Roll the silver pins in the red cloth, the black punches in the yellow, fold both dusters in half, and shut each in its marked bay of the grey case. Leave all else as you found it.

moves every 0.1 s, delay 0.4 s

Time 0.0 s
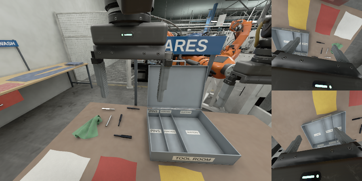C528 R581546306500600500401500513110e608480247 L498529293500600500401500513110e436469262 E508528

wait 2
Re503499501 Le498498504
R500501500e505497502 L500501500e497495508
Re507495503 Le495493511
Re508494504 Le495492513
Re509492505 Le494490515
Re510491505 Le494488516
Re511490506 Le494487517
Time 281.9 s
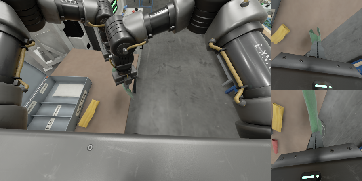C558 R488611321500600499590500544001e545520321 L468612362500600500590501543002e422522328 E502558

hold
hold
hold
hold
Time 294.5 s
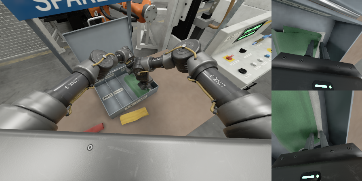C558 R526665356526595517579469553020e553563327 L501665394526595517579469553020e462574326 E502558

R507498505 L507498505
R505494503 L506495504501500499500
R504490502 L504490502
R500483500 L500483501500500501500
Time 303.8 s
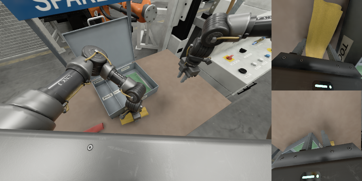C558 R572617341499600500525500403030e618525308 L499669298500600499464501593069e455570329 E502558

L499500500500500500497
hold
L500500500500500500497
hold
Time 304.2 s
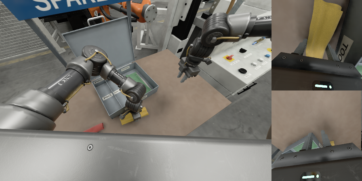C558 R572617341499600500525501403030e618525308 L499669298500600499464501593063e455570329 E502558

L500500500500500500497
hold
L500500500500500500497
hold
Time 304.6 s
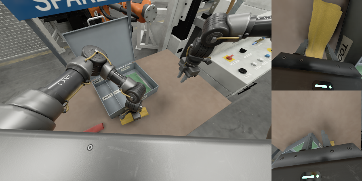C558 R572617341499600500525500403030e618525308 L499669298500600499464501593057e455570329 E502558

L500500500500500500497
hold
hold
hold
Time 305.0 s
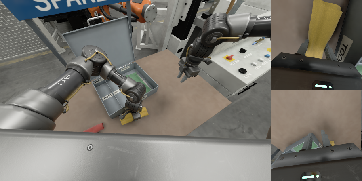C558 R572617341499600500525501403030e618525308 L499669298500600499464501593053e455570329 E502558

hold
hold
hold
hold
hold
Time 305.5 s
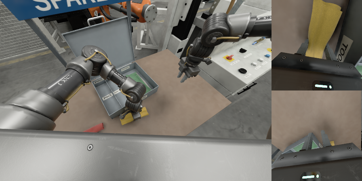C558 R572617341499600500525501403030e618525308 L499669298500600499464501593052e455570329 E502558

L500500500501500500495
L500499500e504496500
hold
L500498500
L500496500
L500495500
L500493499
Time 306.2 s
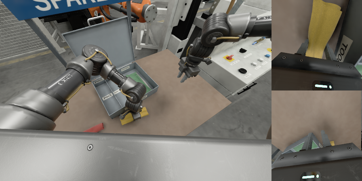C558 R572617341499600500525500403030e618525308 L499668298500600500464500593052e455569329 E502558

L500492499
L500493499499500500505
L500492500500500500505
L500495500500500500505
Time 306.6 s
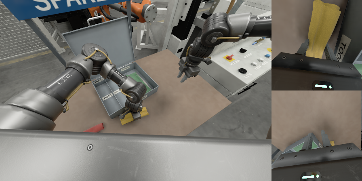C558 R572617341499600500525500403030e618525308 L499666298500600500464500593051e456568330 E502558

L500498500500500500505
L500500500500500500505
L500500500500500500505
L500500500500500500505
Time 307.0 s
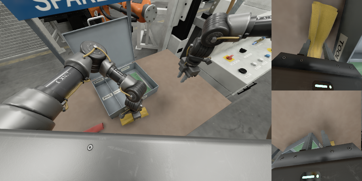C558 R572617341499600500525501403030e618525308 L499664298500600500464500593043e455566330 E502558

L500500500500500500505
L499500500500500500505
L499500499500500500505
L500500499500500500505
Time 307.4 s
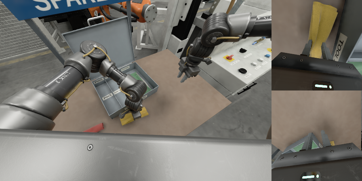C558 R572617341499600500525500403030e618525308 L499664298500600500464500593033e455566330 E502558

L500500500500500500505
L500500500500500500505
L500500500500500500505
L500500499500500500505
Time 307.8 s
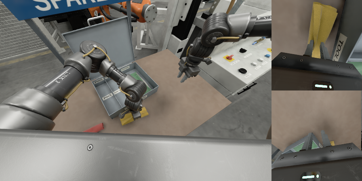C558 R572617341499600500525500403030e618525308 L499664298500600500464500593023e455566330 E502558

L500500500500500500505
L500500500500500500505
L500500500500500500505
L500500500500500500505
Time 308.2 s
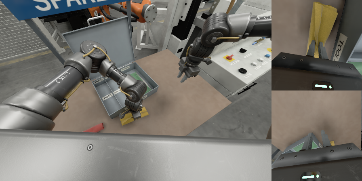C558 R572617341499600500525500403030e618525308 L499664298500600500464500593013e455566330 E502558

L500500500500500500505
hold
L500500499500500500505
hold
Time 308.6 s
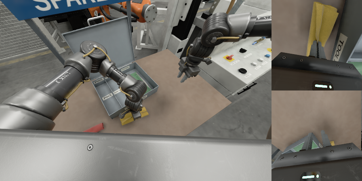C558 R572617341499600500525501403030e618525308 L499664298500600500464501593003e455566330 E502558

hold
hold
hold
hold
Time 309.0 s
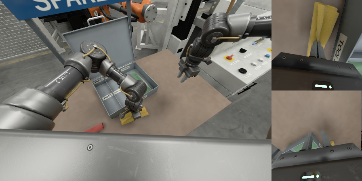C558 R572617341499600500525500403030e618525308 L499663298500600500464500593002e456566330 E502558

hold
hold
L501501496500500500490
L502501492500501500500
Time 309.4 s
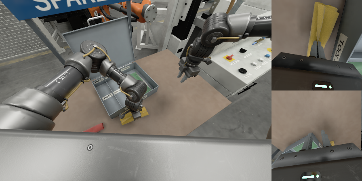C558 R572617341499600500525500403030e618525308 L499664298500600500464500593002e456566330 E502558

L504500490
L504501489
L504501489
L503501490501500500510
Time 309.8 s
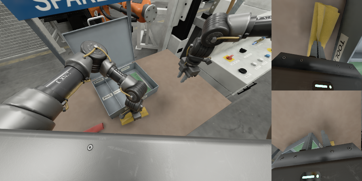C558 R572617341499600500525500403030e618525308 L499664296500600500464501593002e457566330 E502558

L502500494
L501501496
hold
L500500500499500500506
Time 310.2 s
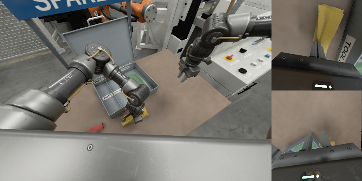C558 R572617341499600500525500403030e618525308 L501664292500600500464500593002e461567328 E502558

L500499500
L500498499500500500506
L500495500
L500492502500500500522
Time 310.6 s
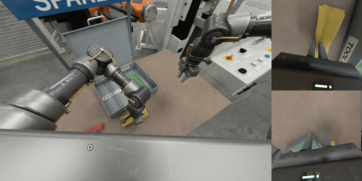C558 R572617341499600500525500403030e618525308 L501664291500600500465500594018e461568328 E502558

L498491506
L496492509500500500530
L495494511
L495498511500500500518
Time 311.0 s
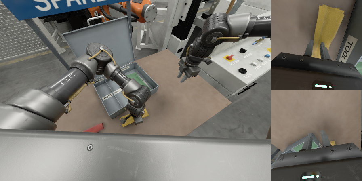C558 R572617341499600500525501403030e618525308 L501662291500600500465500594038e461566329 E502558

L496501510
L497503507
L499503504
hold
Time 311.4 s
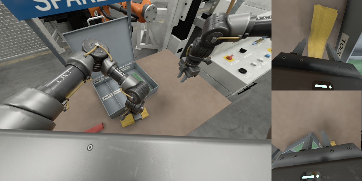C558 R572617341499600500525500403030e618525308 L499660295500600500465500594078e457564330 E502558

L500500500
hold
L500500499500500500504
L501504498
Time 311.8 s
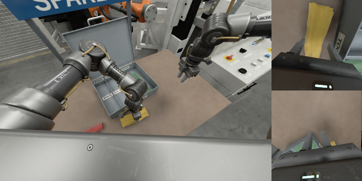C558 R572617341499600500525500403030e618525308 L499661298500600500465500593078e456564330 E502558

L502508496
L502511496
L501512496
L501512498
L500511499e503506498
L500508500
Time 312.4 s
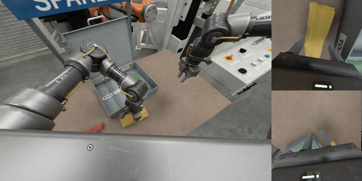C558 R572617341499600500525500403030e618525308 L499663296500600500465500593082e457567330 E502558

L500506500
hold
L500501500500500500493
hold
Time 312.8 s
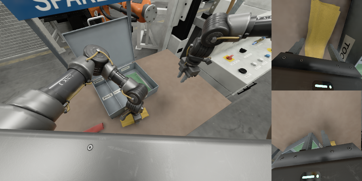C558 R572617341499600500525500403030e618524308 L500668296500600500464500593082e458570329 E502558

L499500501500500500486
L499500502
hold
hold
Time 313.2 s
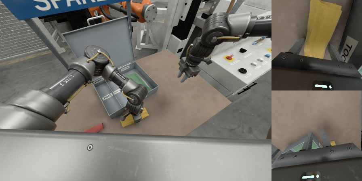C558 R572617341499600500525501403030e618524308 L500669296500600500464500593076e457570329 E502558

L499500500500500500494
hold
L499500501
hold
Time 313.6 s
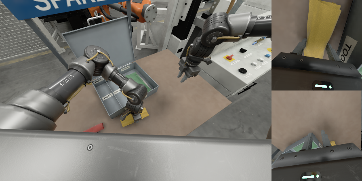C558 R572617341499600500525500403030e618524308 L499669296500600500465500593068e457570329 E502558

hold
L500500500500500500493
hold
hold
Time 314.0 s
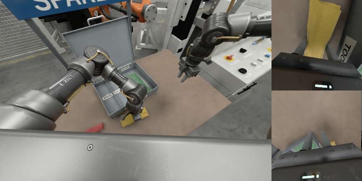C558 R572617341499600500525501403030e618524308 L499669297500600500465500593062e457570329 E502558

hold
L500500500500500500497
hold
hold
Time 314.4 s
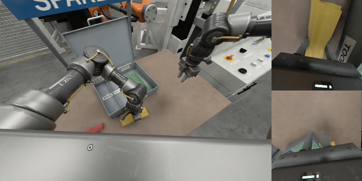C558 R572617341499600500525500403030e618524308 L499669297500600500465500593055e457570329 E502558

L500500500500500500494
hold
hold
L500500500501500500490
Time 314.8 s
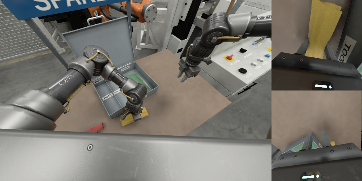C558 R572617341499600500525501403030e618524308 L499669297500600500465500593053e457570329 E502558

hold
L500502500500500500490
L500501500500500500490
L500500500500500500490
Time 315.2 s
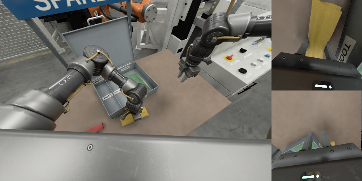C558 R572617341499600500525501403030e618524308 L499669297500600500465500593051e457570329 E502558

L500500500500500500490
L500500500500499500490
hold
hold
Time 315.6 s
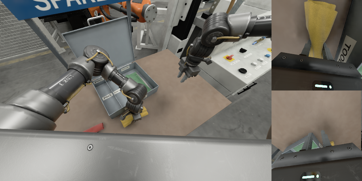C558 R572617341499600500525500403030e618524308 L499669297500600500465500594035e457570329 E502558

hold
hold
hold
hold
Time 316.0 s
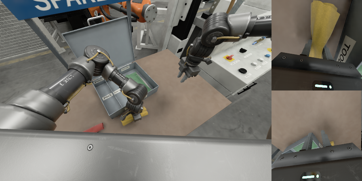C558 R572617341499600500525500403030e618524308 L499669297500600501464499593034e457570329 E502558

hold
L500501499500501500490
L500501500500501500490
L500501499500500500490
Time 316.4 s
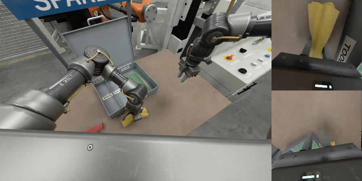C558 R572617341499600500525501403030e618524308 L499669297500600500464500593034e457570329 E502558

L500501499
hold
L500500500
hold
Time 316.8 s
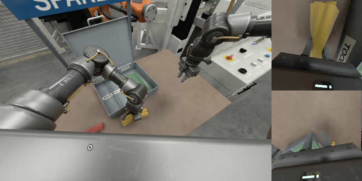C558 R572617341499600500525501403030e618524308 L499669297500600500464500593032e457570329 E502558

L500499499
L500498499
L500498500
L499498500500500500490
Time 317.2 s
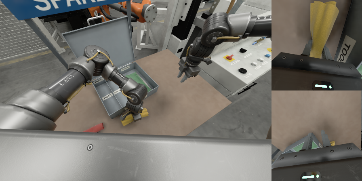C558 R572617341499600500525500403030e618524308 L499668297500600500464500593032e457570329 E502558

L499498500500500500490
L499497501500500500490
L500496501500500500490
L500494500500500500490
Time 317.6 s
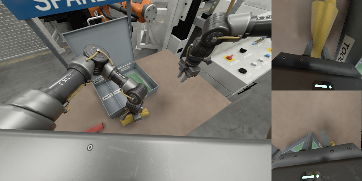C558 R572617341499600500525501403030e618524308 L499667297500600500464500593026e457569329 E502558

L500492499500500500490
L500492499
L500490500
L500490501
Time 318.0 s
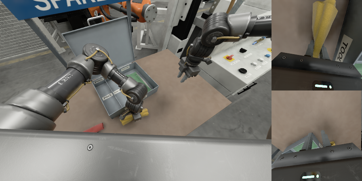C558 R572617341499600500525500403030e618524308 L499666297500600500464500593019e457568329 E502558

hold
L500498499
hold
hold
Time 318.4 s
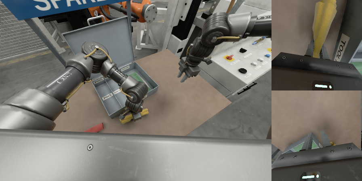C558 R572617341499600500525500403030e618524308 L499662297500600500464500593019e457565330 E502558

hold
hold
hold
hold
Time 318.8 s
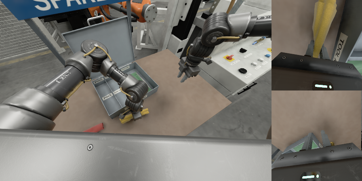C558 R572617341499600500525500403030e618524308 L499662297500600500464500593019e457565330 E502558

hold
hold
hold
hold
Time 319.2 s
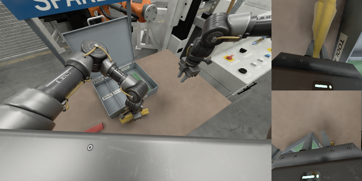C558 R572617341499600500525500403030e618524308 L499662297500600500464500593019e457565330 E502558

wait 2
L500489500
L500480500
L500475500
L500476500
L500476501
L499476501e500477501
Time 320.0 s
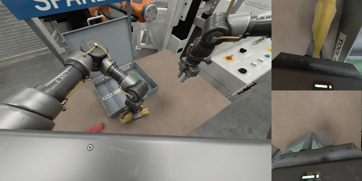C558 R572617341499600500525500403030e618524308 L499658297500600500464500593019e457562330 E502558

L498475503500503500500e496476502
L496475505500505500500e492476502
Re501500500 L495476507499506500500e489477502
L493478509499508500500
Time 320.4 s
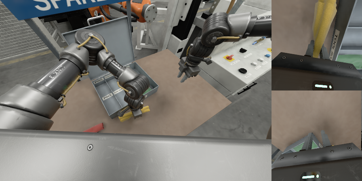C558 R572617341499600500525500403030e618524308 L499648297500600500464500593019e457553331 E502558

L492482512500510500500
L491489514500512500500
L490494516500514500500
L489497517500515500500
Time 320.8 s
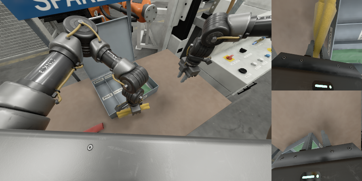C558 R572617341499600500525501403030e618525308 L497639300500600500473500596019e452544332 E502558

L488498518500515500500
L488499518501514500500
L488499518501515500500
L488499518500515500500
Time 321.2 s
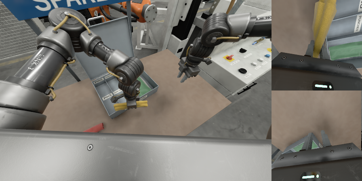C558 R572617341499600500525500403030e618525308 L493636306500600499492501600019e445541333 E502558

L488498518500514500500
L488498518500514500500
L488499518500515500500
L488499518500515499500e485495498
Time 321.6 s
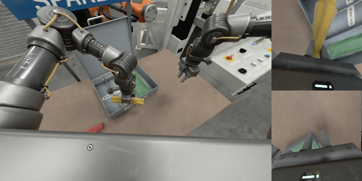C558 R572617341499600500525500403030e618525308 L488636314500600500514500599019e437540333 E502558

L489499518500515499500
L489498518500515500500
L488498517500514500500
L488498517501514500500
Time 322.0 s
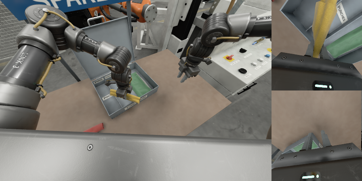C558 R572617341499600500525500403030e619525308 L483636322500600500535500594019e430539333 E502558

L488499518501515500500
L488499518500515500500
L488499518500515500500
L489499517500515500500
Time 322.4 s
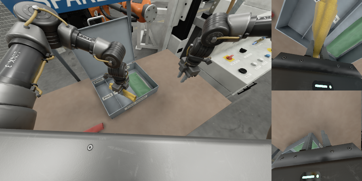C558 R572617341499600500525500403030e618525308 L478636330500600500554500584019e424538332 E502558

L490500516500515500500
L491502514500514500500
L491507513501512500500e498502500
L492511511500509500500e497503500
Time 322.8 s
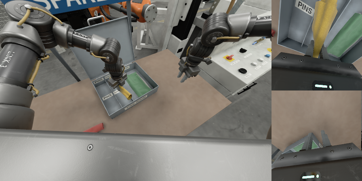C558 R572617341499600500525500403030e619525308 L473636337500600500572500570019e420537331 E502558

L495515508e500509501
L497519505e501515502
L498520503e502514502
L499521501
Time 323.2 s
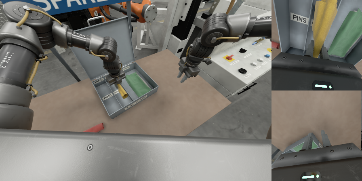C558 R572617341499600500525501403030e618525308 L469640343500600500583500556019e419538331 E502558

L499521500
L500521500
L499521501
L499520500
